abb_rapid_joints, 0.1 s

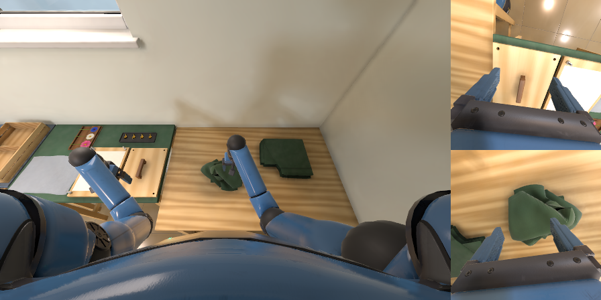R joints -24 12 96 0 -109 24, 469 -43 1004, 0 0 -100, 0 100 0, 88. L joints 44 13 102 0 -115 -44, 382 511 1043, 0 0 -100, 0 100 0, 94. Torso joints 845. Base. Head 0 57. Camera 100 0 1757, 54 0 -84, 0 -100 0
T_ROB_R: MoveAbsJ [-23.9,12.3,96.2,0.0,-108.5,23.9], vmax, fine, tool0;
T_ROB_R: g_MoveTo 88.0;
T_ROB_L: MoveAbsJ [44.3,13.3,101.9,0.0,-115.2,-44.3], vmax, fine, tool0;
T_ROB_L: g_MoveTo 94.0;
Set_torso [845.0];
Set_base [0.0,0.0,0.0];
Set_head [0.1,57.4];

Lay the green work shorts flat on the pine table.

T_ROB_R: MoveAbsJ [-23.1,8.2,97.0,0.0,-105.2,23.1], vmax, fine, tool0;
T_ROB_L: MoveAbsJ [44.3,13.3,101.9,0.0,-115.1,-44.3], vmax, fine, tool0;
Set_base [-0.1,0.0,0.0];
